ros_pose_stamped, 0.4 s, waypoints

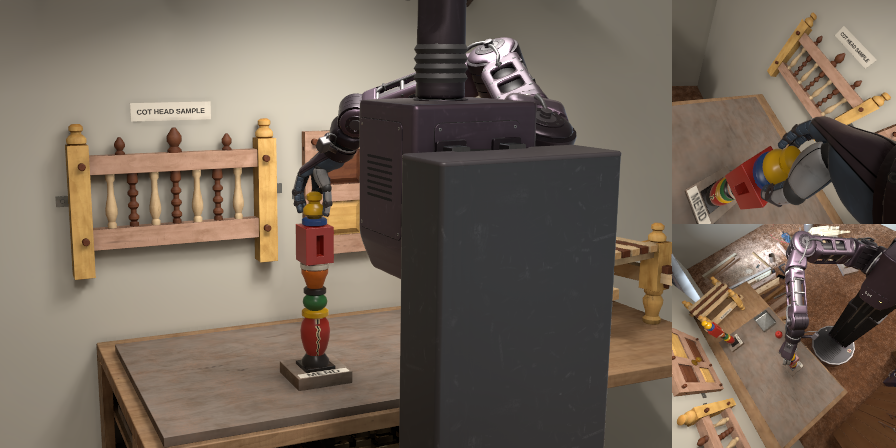R 595 -61 353, -1 0 -100, 93 37 -1, 48, tips 13 9 105, 20 69 105, 5 69 105, -8 34 54, -18 33 47. Base. Camera -898 576 631, 89 -41 -19, -42 -91 0
pose: {position: {x: 0.5955, y: -0.0609, z: 0.3532}, orientation: {x: -0.563, y: -0.827, z: 0.004, w: 0.002}}
gripper: {position: 0.0476}
thumb: {thumb_x: 0.0126, thumb_y: 0.0090, thumb_z: 0.1048}
index: {index_x: 0.0201, index_y: 0.0693, index_z: 0.1054}
middle: {middle_x: 0.0053, middle_y: 0.0690, middle_z: 0.1054}
ring: {ring_x: -0.0081, ring_y: 0.0341, ring_z: 0.0545}
little: {little_x: -0.0183, little_y: 0.0333, little_z: 0.0471}
base: {forward: 0.0000, left: 0.0000, turn_left: 0.000}

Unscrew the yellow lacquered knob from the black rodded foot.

pose: {position: {x: 0.5973, y: -0.0631, z: 0.3538}, orientation: {x: -0.870, y: -0.493, z: 0.000, w: 0.003}}
gripper: {position: 0.0451}
thumb: {thumb_x: 0.0126, thumb_y: 0.0111, thumb_z: 0.1048}
index: {index_x: 0.0201, index_y: 0.0669, index_z: 0.1054}
middle: {middle_x: 0.0053, middle_y: 0.0666, middle_z: 0.1054}
ring: {ring_x: -0.0081, ring_y: 0.0342, ring_z: 0.0542}
little: {little_x: -0.0179, little_y: 0.0329, little_z: 0.0492}
